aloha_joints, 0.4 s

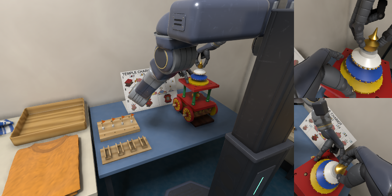R joints 67 96 -84 127 72 -65 48, 411 -172 322, 0 0 -100, 95 32 0, 22, tips 14 28 124, 24 67 125, 6 64 125, -10 43 56, -22 42 51. L joints 11 44 -54 77 74 -63 3, 454 -133 225, -43 -48 -76, -67 74 -8, 96, tips 16 11 122, 24 -103 125, 6 -106 125, -10 -40 66, -22 -39 60. Torso joints 658. Base. Camera -343 458 625, 82 -30 -49, -35 -94 -2
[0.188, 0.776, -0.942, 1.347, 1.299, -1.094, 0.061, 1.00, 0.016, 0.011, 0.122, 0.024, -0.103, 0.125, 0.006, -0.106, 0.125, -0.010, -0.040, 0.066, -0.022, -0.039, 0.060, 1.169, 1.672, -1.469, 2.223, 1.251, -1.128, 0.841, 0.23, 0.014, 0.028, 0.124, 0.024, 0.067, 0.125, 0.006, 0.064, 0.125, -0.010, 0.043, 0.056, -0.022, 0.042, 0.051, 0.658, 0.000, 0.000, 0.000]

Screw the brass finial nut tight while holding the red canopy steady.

[0.181, 0.776, -0.947, 1.331, 1.300, -1.098, 0.057, 1.00, 0.012, 0.008, 0.123, 0.024, -0.105, 0.124, 0.004, -0.104, 0.126, -0.010, -0.040, 0.065, -0.022, -0.039, 0.060, 0.783, 1.766, -1.521, 2.198, 1.136, -1.681, 1.845, 0.07, 0.018, 0.045, 0.119, 0.022, 0.058, 0.123, 0.006, 0.059, 0.123, -0.011, 0.042, 0.056, -0.021, 0.041, 0.052, 0.658, 0.000, 0.000, 0.000]
